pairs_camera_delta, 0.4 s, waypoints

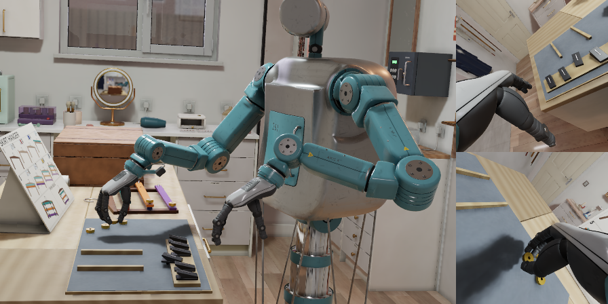R -319 188 1771, -6 99 15, -87 3 -48, 17, tips 15 31 124, 24 63 125, 6 64 125. L 28 190 1420, -5 99 15, 91 -2 41, 96, tips 15 12 123, 21 -106 124, 4 -106 125. Base. Camera 530, 5 -99 -15

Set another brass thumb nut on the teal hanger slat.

R: position x=+1 y=-26 z=-1 rotation rx=+0.2 ry=+0.0 rz=+0.0 grip=-15 thumb thumb_x=+0 thumb_y=+8 thumb_z=-2 index index_x=-1 index_y=-4 index_z=-1 middle middle_x=+0 middle_y=-5 middle_z=-1 | L: position x=+0 y=+0 z=+0 | base forward=+0 left=+0 turn_left=+0.0
